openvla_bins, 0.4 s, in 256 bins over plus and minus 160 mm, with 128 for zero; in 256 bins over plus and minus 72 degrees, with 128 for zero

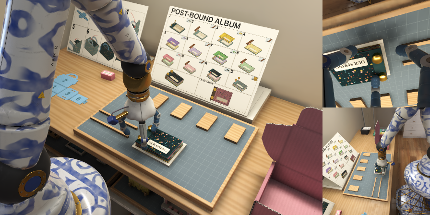R -59 83 830, 1 77 64, -20 -63 75, 75, tips 0 -46 146, 40 23 146, -39 21 147. Base. Camera 658, 0 -78 -63

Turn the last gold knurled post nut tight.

128 104 112 135 131 125 135 128 128 128 128 128 128 129 129 128 128 128 128
